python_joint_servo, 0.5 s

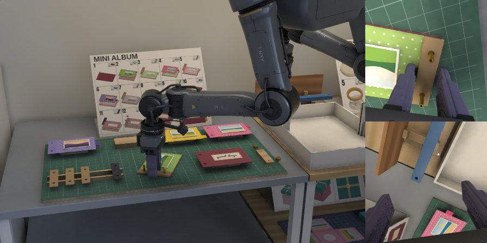R joints -31 -3 4 142 2 -101 -97, 278 -262 192, 18 0 -98, -98 0 -18, 94. L joints -22 -7 15 111 27 -87 -12, 269 342 25, 0 0 -100, -52 86 0, 31. Torso joints 663. Base. Camera -705 1205 702, 65 -66 -37, -71 -70 -1
right.servo_j([-0.536, -0.051, 0.064, 2.473, 0.036, -1.757, -1.686])
right.gripper.move(0.094)
left.servo_j([-0.384, -0.128, 0.256, 1.929, 0.466, -1.523, -0.209])
left.gripper.move(0.031)
torso.move(0.663)
base.move(0.000, 0.000, 0.000)

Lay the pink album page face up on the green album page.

left.servo_j([-0.401, -0.096, 0.224, 1.979, 0.478, -1.569, -0.181])
left.gripper.move(0.035)
